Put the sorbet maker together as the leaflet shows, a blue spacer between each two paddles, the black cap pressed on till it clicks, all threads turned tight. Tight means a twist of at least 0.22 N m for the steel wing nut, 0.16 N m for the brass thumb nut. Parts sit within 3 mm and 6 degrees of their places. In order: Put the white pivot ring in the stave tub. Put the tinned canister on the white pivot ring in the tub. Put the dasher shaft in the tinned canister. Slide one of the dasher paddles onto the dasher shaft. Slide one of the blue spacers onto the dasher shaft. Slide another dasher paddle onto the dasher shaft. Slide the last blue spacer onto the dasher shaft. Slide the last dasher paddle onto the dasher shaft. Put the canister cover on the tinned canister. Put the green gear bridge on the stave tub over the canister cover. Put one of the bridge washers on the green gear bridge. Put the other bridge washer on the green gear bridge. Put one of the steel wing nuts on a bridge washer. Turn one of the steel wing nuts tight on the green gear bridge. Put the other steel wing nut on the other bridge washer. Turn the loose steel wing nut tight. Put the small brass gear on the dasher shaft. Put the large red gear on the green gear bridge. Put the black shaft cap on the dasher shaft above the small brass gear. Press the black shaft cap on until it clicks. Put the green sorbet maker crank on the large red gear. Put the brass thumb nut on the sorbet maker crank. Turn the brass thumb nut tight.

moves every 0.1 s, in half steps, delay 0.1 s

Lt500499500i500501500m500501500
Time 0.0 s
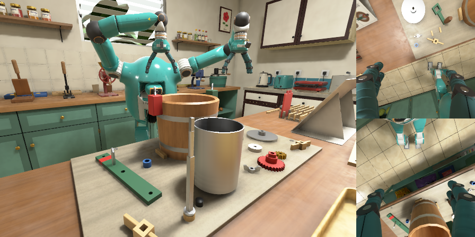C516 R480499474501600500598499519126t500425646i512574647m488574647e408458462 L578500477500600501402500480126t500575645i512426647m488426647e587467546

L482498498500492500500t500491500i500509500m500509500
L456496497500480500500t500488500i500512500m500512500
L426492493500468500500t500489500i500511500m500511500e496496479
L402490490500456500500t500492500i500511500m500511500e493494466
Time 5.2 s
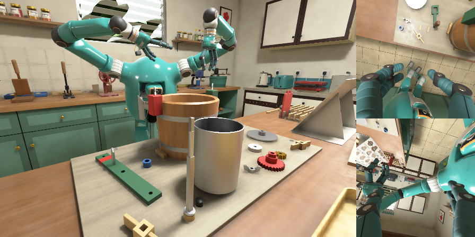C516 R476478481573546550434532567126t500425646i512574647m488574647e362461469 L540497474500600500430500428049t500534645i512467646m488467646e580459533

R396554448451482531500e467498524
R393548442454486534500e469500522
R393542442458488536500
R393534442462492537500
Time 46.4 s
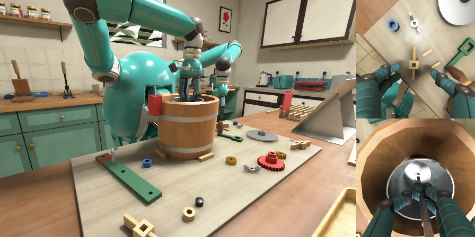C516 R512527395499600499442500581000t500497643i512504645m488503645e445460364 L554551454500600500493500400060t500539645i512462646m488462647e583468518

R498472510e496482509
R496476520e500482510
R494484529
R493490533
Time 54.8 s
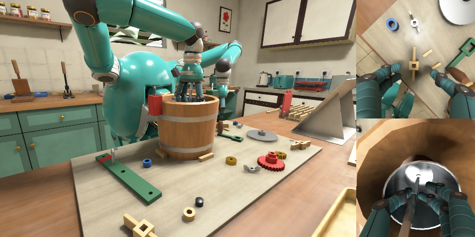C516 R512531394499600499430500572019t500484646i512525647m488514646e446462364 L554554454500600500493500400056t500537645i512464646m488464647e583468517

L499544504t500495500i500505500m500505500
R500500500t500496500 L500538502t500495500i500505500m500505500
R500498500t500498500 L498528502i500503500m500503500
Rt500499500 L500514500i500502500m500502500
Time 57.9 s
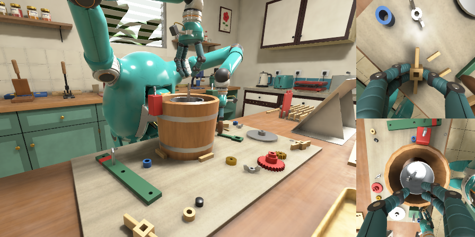C516 R512501395499600499430500571024t500479646i512520647m488520647e442451369 L554564455500600500494500400021t500521645i512482646m488483646e585474514

R481542425502456500500 L500404500500492500500e483462533
R475552409502446498500 L500390498500492500500e481460533
R475556403502444498500 L495384495500490500500e481460525
R475554401502444498500 L488384487500486500500e480460506
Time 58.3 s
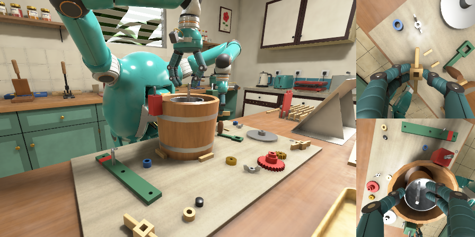C516 R508510380499600500412499548041t500470646i512529647m488529647e436459363 L554545455500600499499499400021t500521645i512482646m488483647e582466521

R475556401502442500500 L475394472502484500500e480458478
R475554401500442500500 L462406456502482500500e477452451
R475556399500442498500 L445424438502480500500
R475554401500442498500 L435440426502478500500e476464407
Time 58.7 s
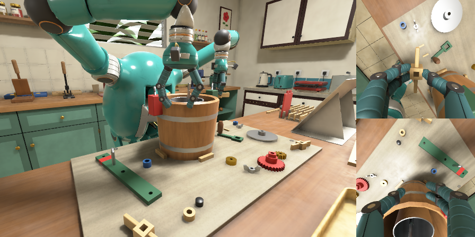C516 R502522358499600500400499507042t500470646i512529647m488529647e428468357 L549522449500600499511499401021t500521645i512483646m488483647e577456517

R475556401500442498500 L429456418500476500500e472472398
R475556401500442498500 L425466416500476502500e459470400
R475556401500442498500 L421470415500478502500
R475556401500442498500 L423470415500478500500e448482404
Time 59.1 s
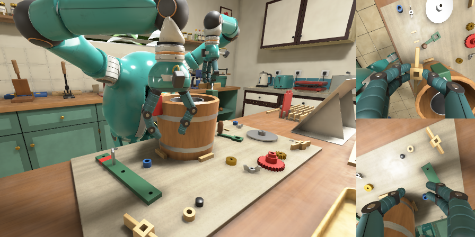C516 R496534336500600500406500465042t500470646i512529647m488529647e424476355 L534511432500600500528500404021t500521645i512483646m488483647e570449496

R477554400500442498500 L423468415498478500500e448494404
R479554402498442498500 L425472416500476502500e439494410
R482544419498452498500 L425472416500476502500
R486532440498464500500 L427470418498478500500
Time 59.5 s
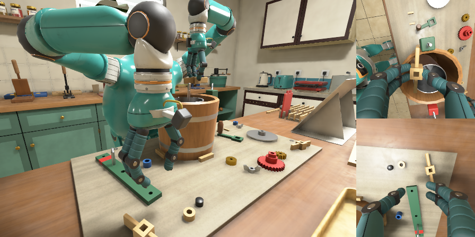C516 R491546315500600500429501429042t500470646i512529647m488529647e426484353 L517504413500600500544500410021t500521645i512483646m488483647e557446476

R492516468498478500500 L433472427498482500500
R498506489 L448480443498486500500
L472490468498490500500
hold
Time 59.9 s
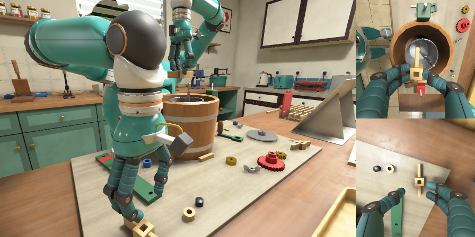C516 R488551306500600500443500418042t500470646i512529647m488529647e429488352 L503499398501600500556500417021t500521645i512483646m488483647e541445461

hold
hold
hold
hold
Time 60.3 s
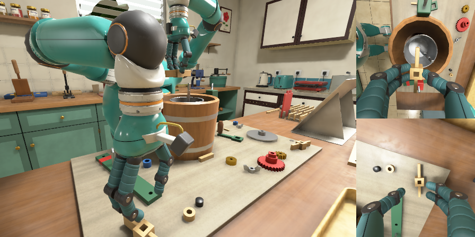C516 R488551306500600500443500418042t500470646i512529647m488529647e429487352 L502498396501600500558499418021t500521645i512483646m488483647e540445460

L503500486
L506500471
L505500464
L504500468
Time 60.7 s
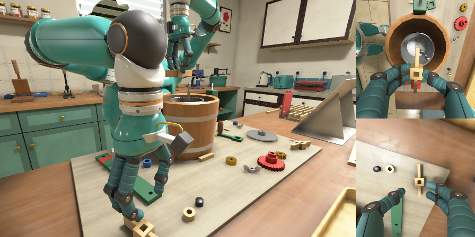C516 R488551306500600500443500418042t500470646i512529647m488529647e429487352 L503498392501600500558499418021t500521645i512483646m488483647e538446459

L504500480500500500500
hold
hold
hold
hold
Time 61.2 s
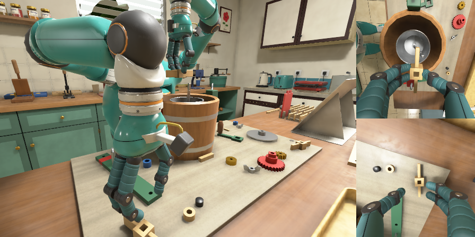C516 R488551306500600500443500418042t500470646i512529647m488529647e429487352 L504498389500600500558500418021t500521645i512483646m488483647e536448455

L514502501
L528506502502500502500
L535508501
L531508500504500503500
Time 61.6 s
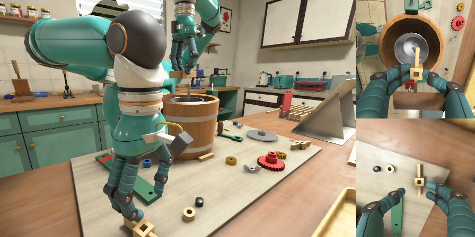C516 R488551306501600500443500418042t500470646i512529647m488529647e429487352 L507499389500600500558501418021t500521645i512483646m488483647e538449456

L522506500
L512504500
L506506501
L502510500
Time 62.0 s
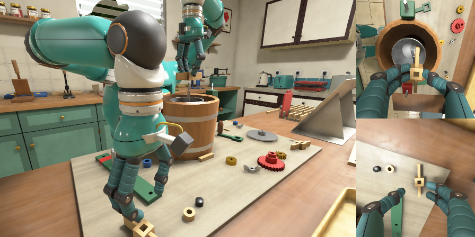C516 R488551306500600500443500418042t500470646i512529647m488529647e429487352 L511500389499600502557502418021t500521645i512483646m488483647e541450456

L500512500
L500512500
L500512500
L500510500
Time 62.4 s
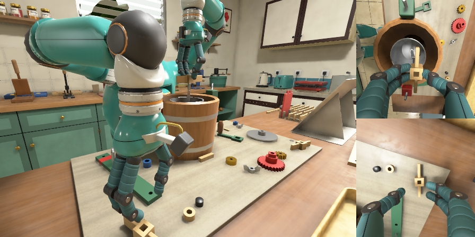C516 R488551306500600500443500418042t500470646i512529647m488529647e429487352 L512503389499600502558502418021t500521645i512483646m488483647e541451456

L500506500
hold
hold
L499510504
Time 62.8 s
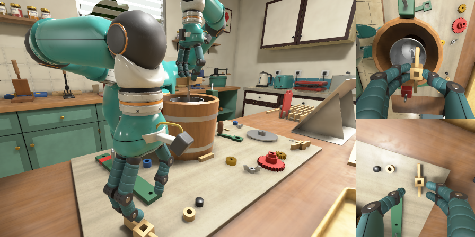C516 R488551306500600500443500418042t500470646i512529647m488529647e429487352 L512504389499600502558502418021t500521645i512483646m488483647e542451456

L498518510500500502500
L496514520
L497502526
L494498527
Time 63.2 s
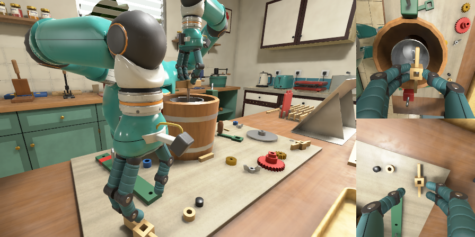C516 R488551306500600500443500418042t500470646i512529647m488529647e429487352 L511507392498600502558502418021t500521645i512483646m488483647e544452458

L494500527
L496500518
hold
hold
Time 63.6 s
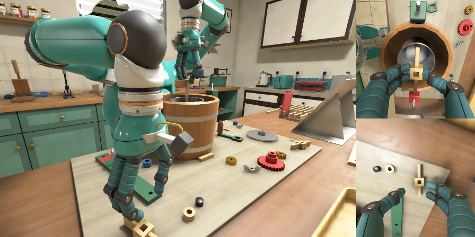C516 R488551306501600500443500418042t500470646i512529647m488529647e429487352 L510506397498600501558502418021t500521645i512483646m488483647e547450461

hold
L500506500
L500512500e498498500
L500514500
L500512500
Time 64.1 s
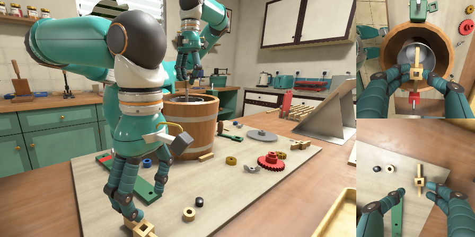C516 R488551306500600500443500418042t500470646i512529647m488529647e429487352 L510508397498600502558503418021t500521645i512483646m488483647e547450461

hold
L502508500
hold
hold
R500500500 L503506496511500506500
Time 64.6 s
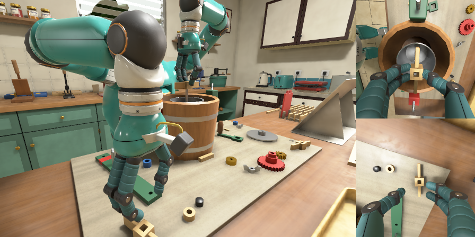C516 R488551306500600500443500418042t500470646i512529647m488529647e429487352 L510508397498600501558502418021t500521645i512483646m488483647e547450461

L505506495518500512500t500487495i500508498
L505506497503500515500
L503502505485500511500
L502496511478498500500
